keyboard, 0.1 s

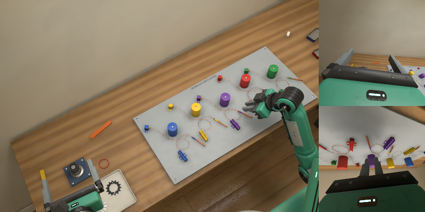R 275 1135 640, -53 78 34, -53 0 -85, 16. L -287 781 257, -42 24 88, 90 3 43, 110. Base. Camera 2018, -6 86 50, 100 7 0

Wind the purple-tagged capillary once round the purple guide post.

R> a4 f5 w3
